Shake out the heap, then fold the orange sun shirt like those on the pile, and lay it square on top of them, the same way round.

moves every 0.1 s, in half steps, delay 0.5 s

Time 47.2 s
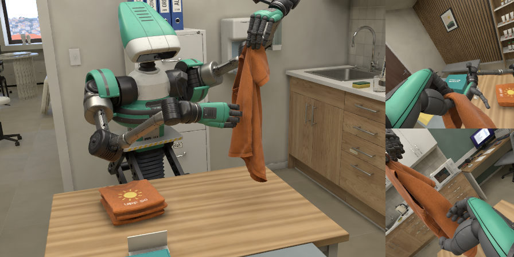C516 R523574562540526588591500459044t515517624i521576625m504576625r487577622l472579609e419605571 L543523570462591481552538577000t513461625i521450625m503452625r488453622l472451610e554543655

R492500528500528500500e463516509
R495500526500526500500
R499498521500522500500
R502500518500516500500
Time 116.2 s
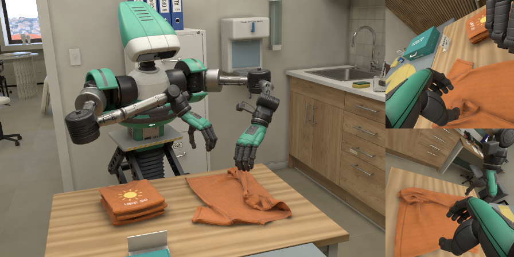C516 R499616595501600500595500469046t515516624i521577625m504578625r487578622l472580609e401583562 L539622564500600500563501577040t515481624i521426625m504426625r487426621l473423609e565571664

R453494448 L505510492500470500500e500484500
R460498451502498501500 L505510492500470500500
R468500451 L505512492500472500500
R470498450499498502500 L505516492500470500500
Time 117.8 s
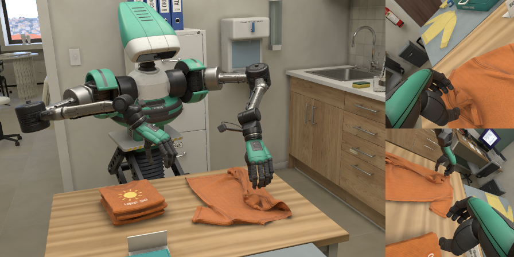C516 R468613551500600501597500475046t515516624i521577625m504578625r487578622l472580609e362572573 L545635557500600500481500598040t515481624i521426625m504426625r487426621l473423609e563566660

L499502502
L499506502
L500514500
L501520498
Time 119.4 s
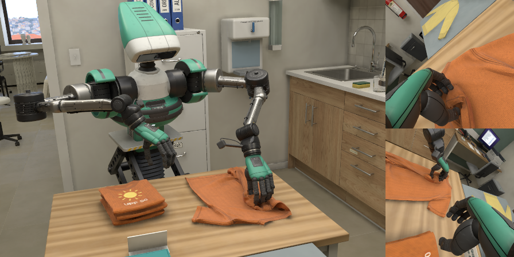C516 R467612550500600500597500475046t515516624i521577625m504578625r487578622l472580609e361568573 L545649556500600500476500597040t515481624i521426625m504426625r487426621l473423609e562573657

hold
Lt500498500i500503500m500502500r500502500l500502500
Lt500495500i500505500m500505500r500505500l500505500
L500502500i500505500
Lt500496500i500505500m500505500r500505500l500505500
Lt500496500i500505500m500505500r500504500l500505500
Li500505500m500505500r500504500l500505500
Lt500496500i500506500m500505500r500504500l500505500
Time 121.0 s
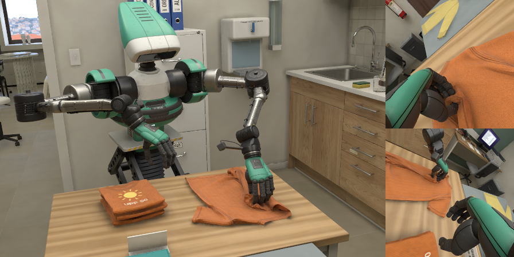C516 R467612550500600500597500475046t515516624i521577625m504578625r487578622l472580609e361568573 L545650556500600500476500597015t515470624i521441626m504440625r487438621l472437609e562572656

Lt499494500i499505499m500506500r500505500l500505500
Lt499493499m500506499r500505500l500505500
Lt500491497i499505498m500503498r500505500
Lt502477492i499512495m501506496
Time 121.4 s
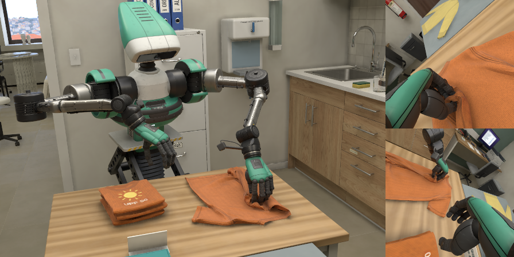C516 R467612550500600500597500475046t515516624i521577625m504578625r487578622l472580609e361568573 L545650556500600500476500597005t516466624i522448626m504445626r487444622l472443609e562572656

Lt504465485i498519492m501509495
L500498500t504461481i497520490m501511494
L500494500
L500488500
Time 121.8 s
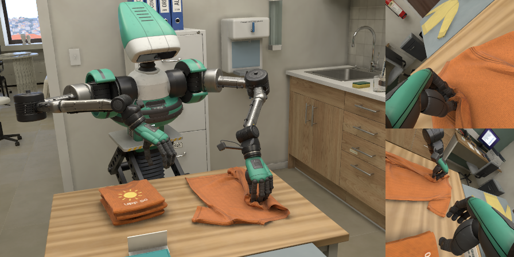C516 R467612550500600500597500475046t515516624i521577625m504578625r487578622l472580609e361568573 L545650556500600500476500597001t515466626i521450626m504450626r487450622l472450609e562572656

L502484501m502510495
L502480501t504463482
L504476500
L504474500
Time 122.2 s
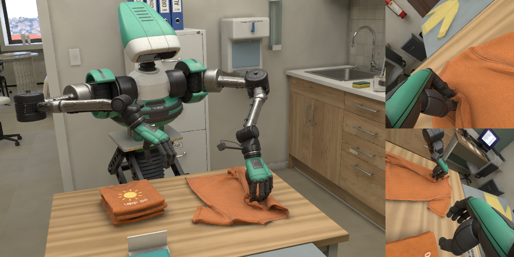C516 R467612550500600500597500475046t515516624i521577625m504578625r487578622l472580609e361568573 L545649556500600500476500597000t515465625i521450626m503450625r487453622l472451609e562572656

L504476500
L506476502501500498500
L509478501
L513476501
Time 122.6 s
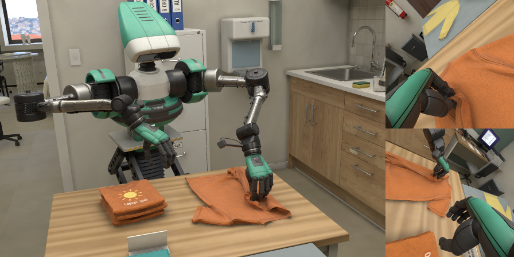C516 R467612550500600500597500475046t515516624i521577625m504578625r487578622l472580609e361568573 L545646556500600500476500597000t516464625i522449626m506450626r487453622l472451609e562570657

L518474505
L523472505
L526474507
L527474506
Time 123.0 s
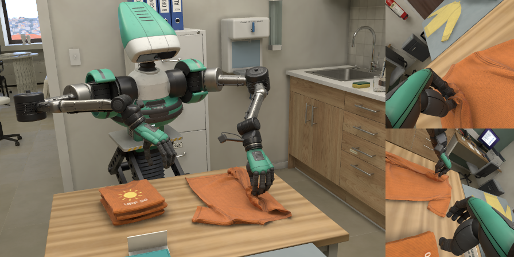C516 R467612550500600500597500475046t515516624i521577625m504578625r487578622l472580609e361568573 L547641556500600500476500597000t516464625i522449626m506450626r487453622l472451609e563569659

L527474506
L524476506e504488512
L522480507e502486511
L518486505
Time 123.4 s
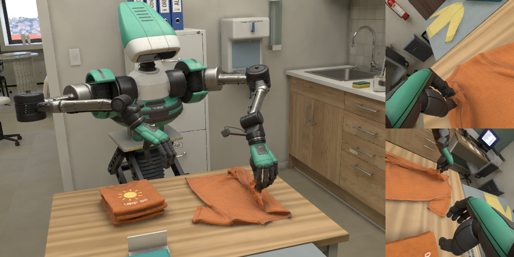C516 R467612550500600500597500475046t515516624i521577625m504578625r487578622l472580609e361568573 L550636557501600500476500597000t516464625i522449626m506450626r487453622l472451609e564567661

L512488503
L506494502
hold
hold
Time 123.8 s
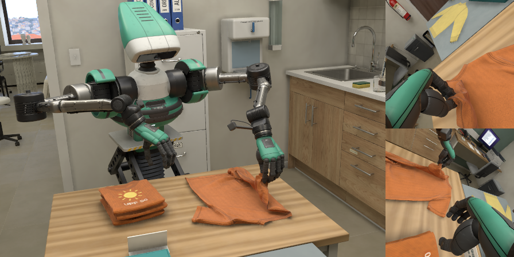C516 R467612550500600500597500475046t515516624i521577625m504578625r487578622l472580609e361568573 L556631558500600500476500597000t516464625i522449626m506450626r487453622l472451609e565565664

hold
hold
L503498502
L507494504500502500500
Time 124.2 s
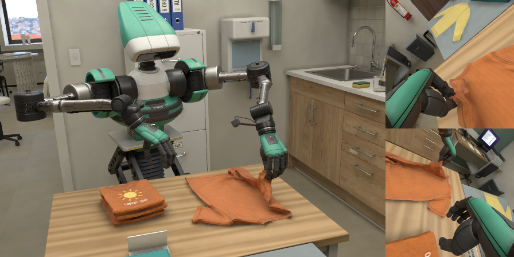C516 R467612550500600500597500475046t515516624i521577625m504578625r487578622l472580609e361567573 L558629559500600500476500597000t516464625i522449626m506450626r487453622l472451609e565564665

L515488507500504500500
L521482509500504500500
L526480512500504500500
L529478514500506500500
L532478513500508500500
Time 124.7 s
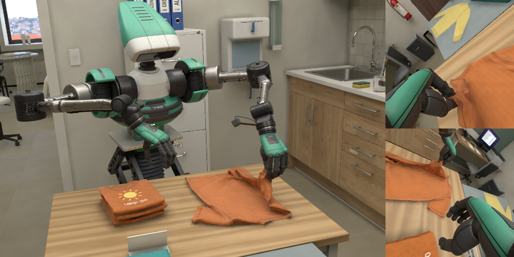C516 R467612550500600500597500475046t515516624i521577625m504578625r487578622l472580609e361567573 L559629559500600500476500597000t516464625i522449626m506450626r487453622l472451609e565564665

L533480515500506500500
L532486516500506500500
L531492515
L530498512501504503500
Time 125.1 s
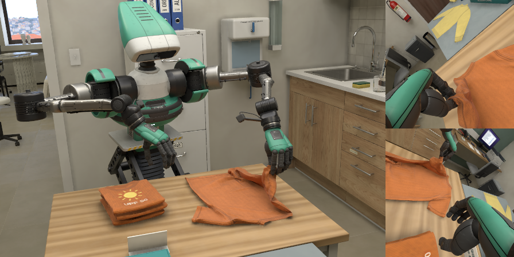C516 R467612550500600500597500475046t515516624i521577625m504578625r487578622l472580609e361567573 L562626561501600500479500598000t516464625i522449626m506450626r487453622l472451609e566564667

L530504512501504503500
L533510515500504504500
L535514516500504504500
L534518517498504506500
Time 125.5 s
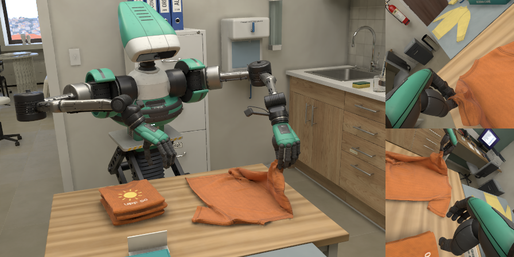C516 R467612550500600500597500475046t515516624i521577625m504578625r487578622l472580609e361567573 L570622564501600500484500599000t516464625i522449626m506450626r487453622l472451609e567564672

L535518516498504506500
L531520515500502507500e502512504
L526516512500502507500e501506503
L521514509500502504500
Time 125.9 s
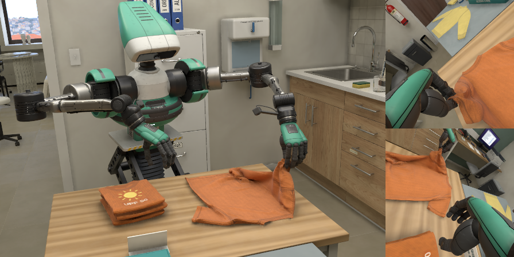C516 R467612550500600500597500475046t515516624i521577625m504578625r487578622l472580609e361567573 L576624567498600500487500599000t516464625i522449626m506450626r487453622l472451609e568567674

L513508506
L505504503
hold
hold
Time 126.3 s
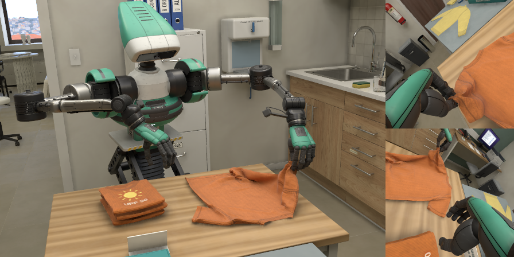C516 R467612550500600500597500475046t515516624i521577625m504578625r487578622l472580609e361568573 L582628570493600500489500599000t516464625i522449626m506450626r487453622l472451609e569569676

hold
hold
hold
hold
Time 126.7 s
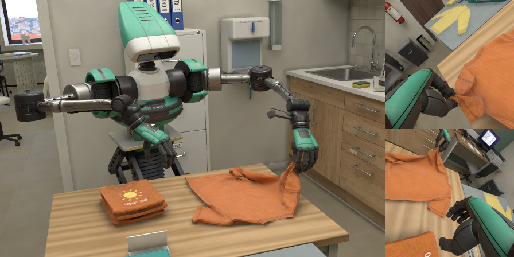C516 R467612550500600500597500475046t515516624i521577625m504578625r487578622l472580609e361568573 L584629570492600499490500599000t516464625i522449626m506450626r487453622l472451609e569570676

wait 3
L497498498
L491498496500502500500
L481498492501504498500
L474498488500504496500
L467496485500504496500
L463496483499506494500
L461496482499506494500
L461498482500506493500
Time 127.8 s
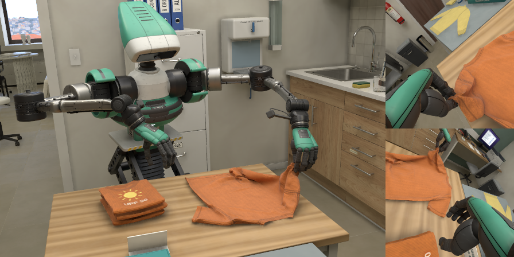C516 R467612550500600500597500475046t515516624i521577625m504578625r487578622l472580609e361568573 L583629570493600499491500600000t516464625i522449626m506450626r487453622l472451609e569570675

L463498483502508494500
L465500484502508494500e495488482
L467500485499506494500
L467502488499506494500
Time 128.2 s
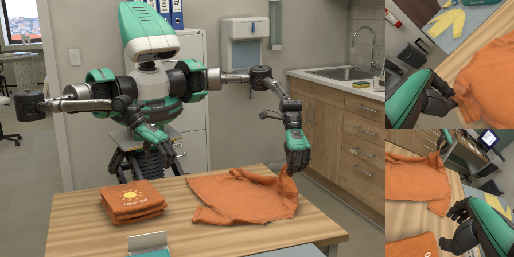C516 R467612550500600500597500475046t515516624i521577625m504578625r487578622l472580609e361568573 L576628566497600499494500600000t516464625i522449626m506450626r487453622l472451609e568569673

L470506490500508493500
L472508489500510493500
L470512488500510493500
L470514488500508493500
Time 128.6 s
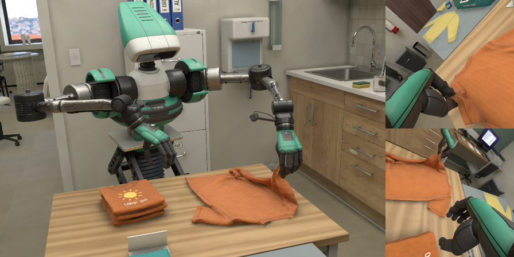C516 R467612550500600500597500475046t515516624i521577625m504578625r487578622l472580609e361568573 L568629563501600500499500600000t516464625i522449626m506450626r487453622l472451609e567567670

L472516489499508490500
L472516489498508492500
L472518492498508492500
L472518492500508493500
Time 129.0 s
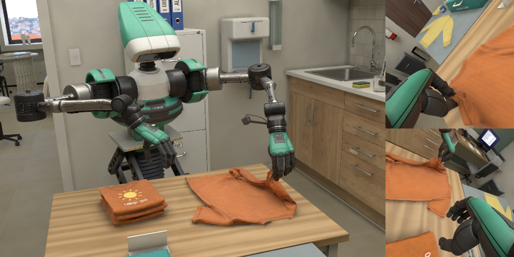C516 R467612550500600500597500475046t515516624i521577625m504578625r487578622l472580609e361568573 L563630561506600500505500600000t516464625i522449626m506450626r487453622l472451609e566567667

L472518492500506493500
L473518490498506492500e492496483
L472520492498506492500
L470522490498506492500
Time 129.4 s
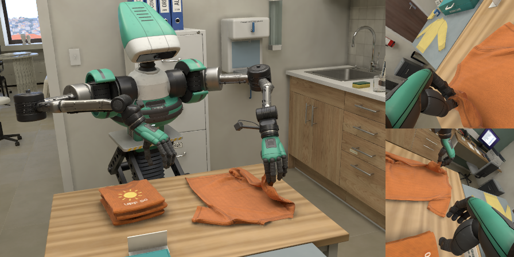C516 R467612550500600500597500475046t515516624i521577625m504578625r487578622l472580609e361568573 L557634558512599498511500599000t516464625i522449626m506450626r487453622l472451609e565568664

L472526492498504492500
L473524490498504492500
L477522492498504492500
L477520495499504494500
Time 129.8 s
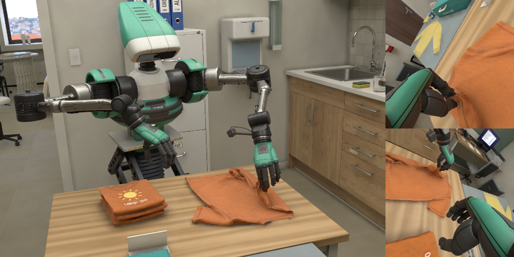C516 R467612550500600500597500475046t515516624i521577625m504578625r487578622l472580609e361567573 L552638556518598497515500599000t516464625i522449626m506450626r487453622l472451609e564567661

L485514497499504494500
L489508498
hold
hold
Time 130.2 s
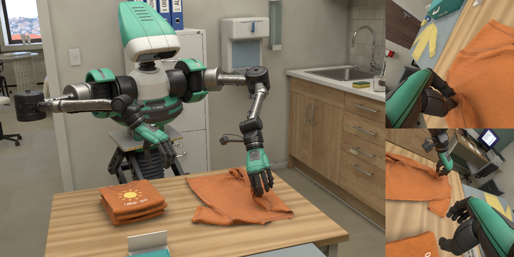C516 R467612550500600500597500475046t515516624i521577625m504578625r487578622l472580609e361568573 L547643554523597496518500598000t516464625i522449626m506450626r487453622l472451609e562569657

hold
hold
hold
hold
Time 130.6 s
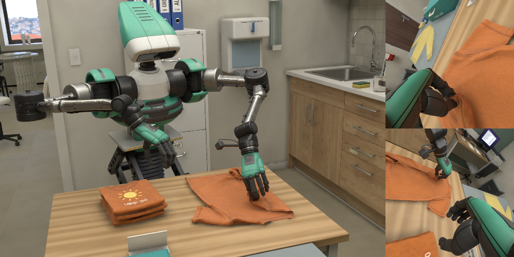C516 R467612550500600500597500475046t515516624i521577625m504578625r487578622l472580609e361567573 L545645554526597495519500598000t517464625i522449626m506450626r487453622l472451609e561570656

hold
L498500499499500497500
L497500498498498492500
L492502497499498487500
L489504498498496482500
L486504496496494476500e486496477
L484506495497494472500
L485506493496494469500
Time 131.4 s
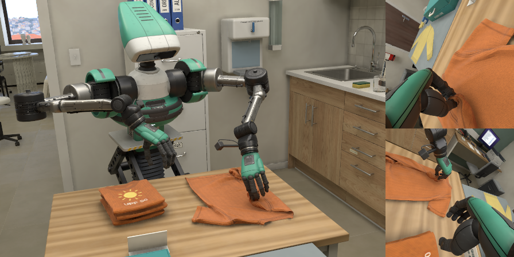C516 R467612550500600500597500475046t515516624i521577625m504578625r487578622l472580609e361568573 L545645553528596495519500598000t517464625i522449626m506450626r487453622l472451609e561570655

L484506495496494469500
L483506494495494471500
L484506495495494471500
L486506496496494473500
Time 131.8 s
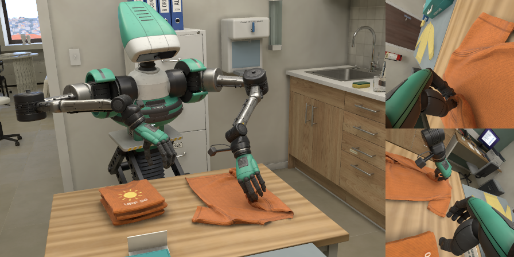C516 R467612550500600500597500475046t515516624i521577625m504578625r487578622l472580609e361568573 L543646553543590494515499599000t516464625i522449626m506450626r487453622l472451609e558570651

L489504495498494477500
L491504496498496484500
L494502498499498490500
L498502499499500494500
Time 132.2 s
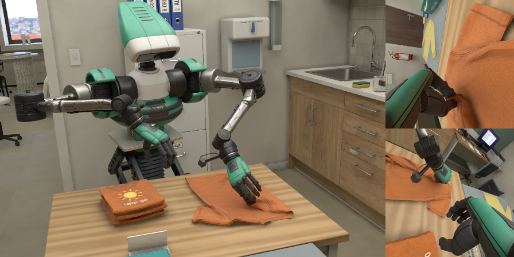C516 R467612550500600500597500475046t515516624i521577625m504578625r487578622l472580609e361568573 L541647551559581494511499599000t516464625i522449626m506450626r487453622l472451609e555571646

L500500500
hold
hold
Lt503464482
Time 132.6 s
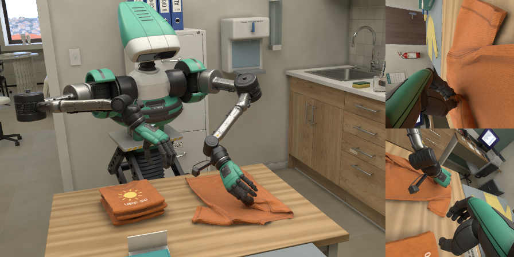C516 R467612550500600500597500475046t515516624i521577625m504578625r487578622l472580609e361568573 L539647551570571495507500600000t516464625i522449626m506450626r487453622l472451609e550573640

Lt501475489i498512495m499503497r500494501l499494501e496492495
L499498502501500503500t499497497i500492500m498489500r499484501l498485501
Lt499514500i500481500m498476502r499476500l500479500
L501498503500500504500t499517500i500481500m499480500r500480500
L500498504500500504500t499517501i499483499m500487499r501490499
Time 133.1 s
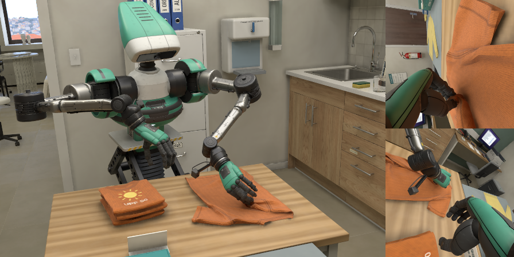C516 R467612550500600500597500475046t515516624i521577625m504578625r487578622l472580609e361568573 L539648551571570495507500600000t516464625i522449626m506450626r487453622l472451609e549574640

L500498504501500506500t500507500i500493499m500497498r501496499l501494499
L498498503501500506500t500501500
L496498502501500506500
L492496502500500507500i500501500
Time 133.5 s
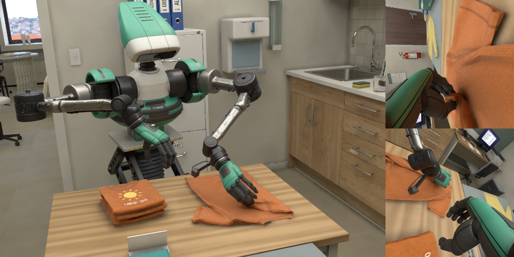C516 R467612550500600500597500475046t515516624i521577625m504578625r487578622l472580609e361568573 L539647551570572495508500600026t515473625i521434626m504430627r486431622l471431610e549572640

L487496501500500507500
L481494500501502510500
L477494499502502511500
L476494501501504513500
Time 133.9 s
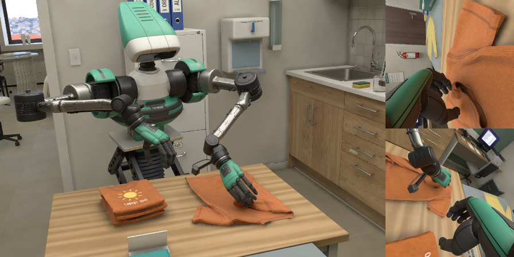C516 R467612550500600500597500475046t515516624i521577625m504578625r487578622l472580609e361568573 L539647551567574495508500600037t515480624i521427625m504427625r487427621l472426609e550572641

L476494501501504513500
L476492504500504514500
L481492504500504514500
L484490506502504516500
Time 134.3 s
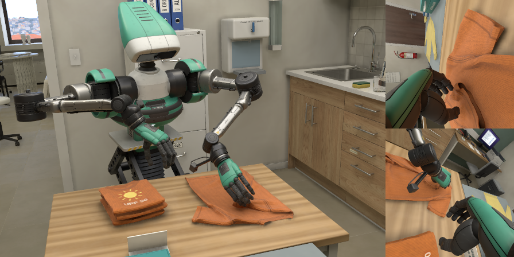C516 R467612550500600500597500475046t515516624i521577625m504578625r487578622l472580609e361568573 L535647551562579495508500600036t515479625i521428625m504427625r487427621l472425609e551572641

L487484508502504518500
L491480511503504521500
L495474511504504524500
L494466513504506527500
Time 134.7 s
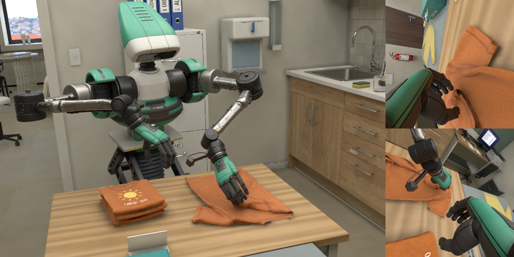C516 R467612550500600500597500475046t515516624i521577625m504578625r487578622l472580609e361568573 L530646552555583494511500599036t515479625i521428625m504427625r487427621l472425609e552572642

L493462515504508527500
L494462517505508525500e518478531
L495464523505510522500
L498460529504510519500
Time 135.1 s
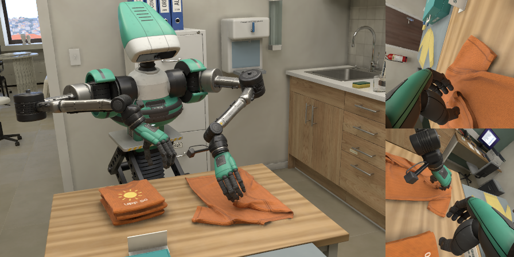C516 R467612550500600500597500475046t515516624i521577625m504578625r487578622l472580609e361568573 L527642554541591494515500599036t515479625i521428625m504427625r487427621l472425609e556570647

L502460542507512519500
L505458548507514519500
L507458555507516519500
L509460556505518518500
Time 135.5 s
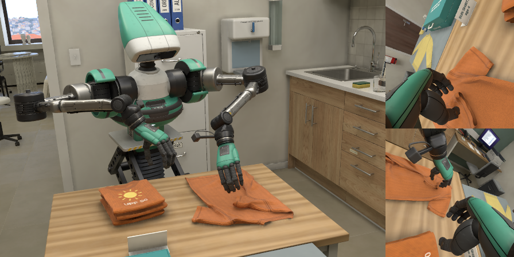C516 R467612550500600500597500475046t515516624i521577625m504578625r487578622l472580609e361567573 L525635557524597495521500598036t515479625i521428625m504427625r487427621l472425609e560566654

L511464553505516515500
L510468547506514513500
L508478536505510510500
L505486525503506507500
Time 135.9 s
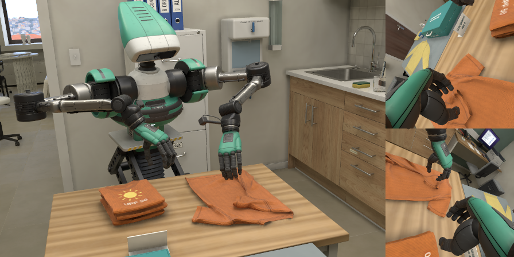C516 R467612550500600500597500475046t515516624i521577625m504578625r487578622l472580609e361568573 L525627567511599497530500595036t515479625i521428625m504427625r487427621l472425609e565564665

L501494513
hold
hold
hold
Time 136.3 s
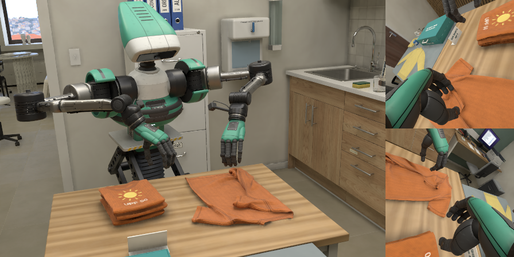C516 R467612550500600500597500475046t515516624i521577625m504578625r487578622l472580609e361568573 L526620576502600499539500592036t515479625i521428625m504427625r487427621l472425609e568564674

R503502499500502500500t500503500i500499500m500499500r500499500l500499500 L497500505502504501500t500503500i500496500m500496500r500496500l500496500
R509504497t500508499i500497500m500498499 L492500509502506501500
R517508492500504500500t500503500i500499500m500499500 L484502518500510500500t500503500m500497500
R522510488500504500500t500498500m500499500 L475502527500516500500
R529512485500506500500 L467502533500520500500
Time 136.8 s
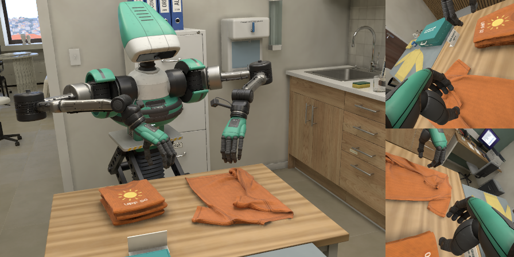C516 R467612550500600500597500475046t515516624i521577625m504578625r487578622l472580609e361568573 L526619578500600499541500591036t515479625i521428625m504427625r487427621l472425609e569565677

R534514484500506500500 L462502537500524500500e501496510
R536518481500506500500 L460504540502526501500
R536520481500506500500 L458504542502526501500
R536520481500506500500 L456506543502526501500
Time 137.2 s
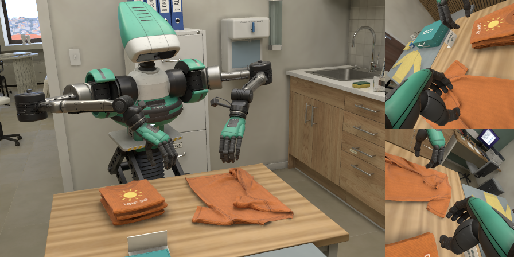C516 R470614549500600500596500473040t515521624i521575625m504577625r488577622l472579609e364568572 L524620580500600500546500589043t515482625i521424625m504424625r487423621l472422609e569565679

R536520481 L457506541500526500500
R531520482498504499500 L460506536500524500500
R527522484 L463508531502520501500
R522522488 L465510528502518501500
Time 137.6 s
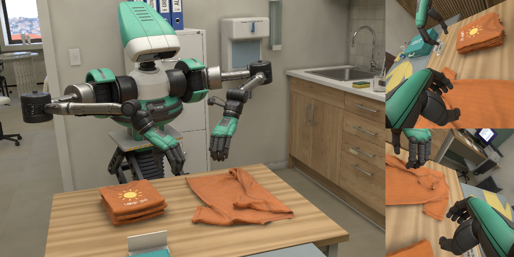C516 R476617546500600501595500469043t515518624i521576625m504576625r487577622l472579609e371568568 L516620588500600500560500580043t515482625i521424625m504424625r487423621l472422609e569565681

R520524487 L469514525500518500500
R518526488 L470518524500518500500
R518530488 L469524523500516500500
R519530489 L468528524502516501500e499506490
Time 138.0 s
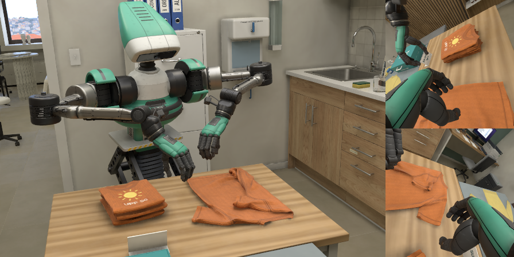C516 R483621542500600500594500466043t515517624i521576625m504576625r487577622l472579609e378569565 L508622596501600500573500568043t515482625i521424625m504424625r487423621l472422609e570567682

R518532488 L469532523499516502500e498506489
R516532489 L469534523499516502500
R515532491 L470534521500516500500
R514530493 L471532519500514500500
